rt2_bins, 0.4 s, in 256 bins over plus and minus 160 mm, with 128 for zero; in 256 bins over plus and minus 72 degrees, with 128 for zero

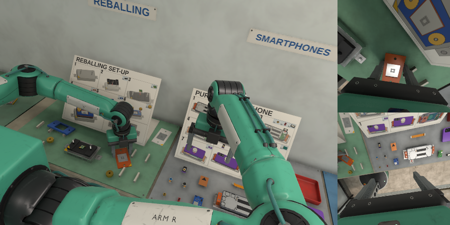R 416 -489 256, 0 0 -100, 0 -100 0, 110. L 502 -153 12, 0 1 -100, 61 -79 0, 55. Base. Camera -125 -486 793, 76 19 -61, 32 -94 11

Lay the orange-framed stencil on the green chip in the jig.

0 128 128 128 128 128 128 0 128 128 147 128 128 128 152 128 128 128
